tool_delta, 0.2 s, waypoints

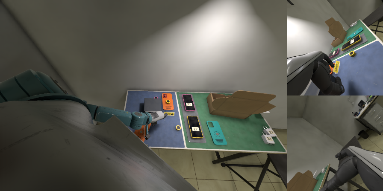R 497 626 -282, 12 -11 99, 99 11 -11, 96, tips 15 -12 123, 21 106 124, 4 106 125. L 102 662 310, 22 96 18, -83 28 -48, 22, tips 16 -21 106, 17 -73 108, 6 -43 74. Base. Head 42 52. Camera 730, 0 79 61, 100 0 0

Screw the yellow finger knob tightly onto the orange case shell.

R500500500 L529463509497501465501t500500500i500500501m500500499 B500500500
